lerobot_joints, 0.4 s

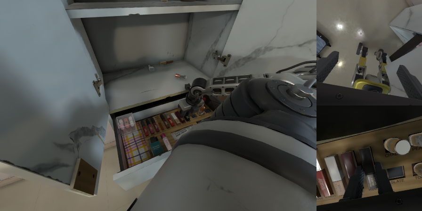R joints 101 116 -129 124 -119 61 -136, 235 -470 843, 16 -8 -98, -46 -89 0, 22. L joints 138 36 -101 90 -51 107 -119, 385 165 1270, 0 -2 -100, 9 -100 2, 110. Torso joints 439. Base. Head -50 45. Camera 92 -62 1315, 45 -54 -71, -77 -64 0
{"right_j1.pos": 100.7, "right_j2.pos": 115.6, "right_j3.pos": -128.9, "right_j4.pos": 123.7, "right_j5.pos": -118.8, "right_j6.pos": 61.3, "right_j7.pos": -135.8, "right_grip.pos": 20, "left_j1.pos": 137.9, "left_j2.pos": 36.5, "left_j3.pos": -100.7, "left_j4.pos": 89.6, "left_j5.pos": -50.6, "left_j6.pos": 107.4, "left_j7.pos": -119.0, "left_grip.pos": 100, "t1.pos": 439.2, "forward.pos": 0.0, "left.pos": 0.0, "turn_left.pos": 0.0, "pan.pos": -50.1, "tilt.pos": 45.0}

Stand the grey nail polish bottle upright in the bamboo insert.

{"right_j1.pos": 102.6, "right_j2.pos": 118.8, "right_j3.pos": -117.4, "right_j4.pos": 127.4, "right_j5.pos": -110.8, "right_j6.pos": 74.7, "right_j7.pos": -128.8, "right_grip.pos": 31, "left_j1.pos": 137.9, "left_j2.pos": 36.4, "left_j3.pos": -100.7, "left_j4.pos": 89.4, "left_j5.pos": -50.5, "left_j6.pos": 107.5, "left_j7.pos": -119.1, "left_grip.pos": 100, "t1.pos": 438.6, "forward.pos": -0.1, "left.pos": 0.0, "turn_left.pos": 0.0, "pan.pos": -50.0, "tilt.pos": 45.0}
